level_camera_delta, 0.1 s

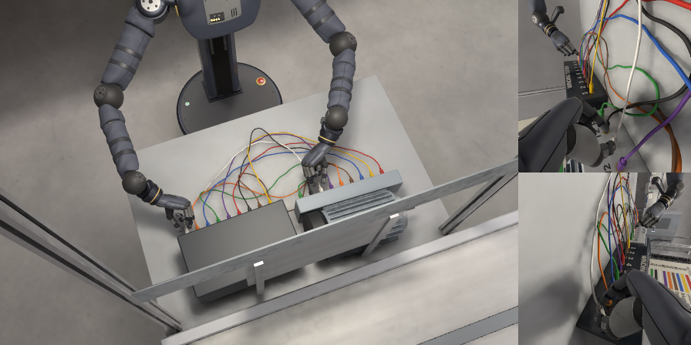R -266 1634 477, 23 64 -73, 94 6 34, 5, tips 14 32 124, 15 62 125, 6 44 74, -10 40 66, -22 39 59. L 171 1622 626, 25 64 -72, 96 -5 29, 7, tips 15 -31 124, 16 -62 125, 6 -44 71, -10 -41 65, -22 -40 57. Base. Camera 1688, -1 93 38, 100 2 0

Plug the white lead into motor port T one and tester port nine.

R500500500500500500501t500500500i500500500m500500499r500500500l500500500 L498487506500500500502t500501500i499499501m500500501r500500500l500500502
